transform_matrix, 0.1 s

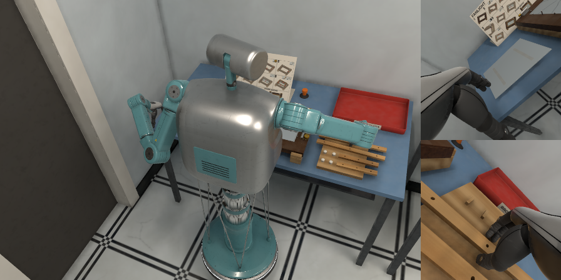R 489 -463 36, 0 0 -100, 100 1 0, 37, tips 15 21 124, 21 72 125, 4 72 126. L 151 490 195, 0 0 -100, -100 0 0, 96, tips 15 12 123, 21 -106 124, 4 -106 125. Base. Camera -904 -436 1401, 60 36 -72, 42 -90 -9
right matrix: -0.007 1.000 0.002 0.489 1.000 0.007 -0.001 -0.463 -0.001 0.002 -1.000 0.036; gripper: 0.037; thumb: 0.015 0.021 0.124; index: 0.021 0.072 0.125; middle: 0.004 0.072 0.126
left matrix: 0.000 -1.000 0.000 0.151 -1.000 0.000 0.000 0.490 0.000 0.000 -1.000 0.195; gripper: 0.096; thumb: 0.015 0.012 0.123; index: 0.021 -0.106 0.124; middle: 0.004 -0.106 0.125
base: 0.000 0.000 0.000

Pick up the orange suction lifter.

right matrix: -0.007 1.000 0.001 0.488 1.000 0.007 -0.001 -0.463 -0.001 0.001 -1.000 0.039; thumb: 0.015 0.020 0.124; index: 0.021 0.073 0.125; middle: 0.004 0.073 0.125
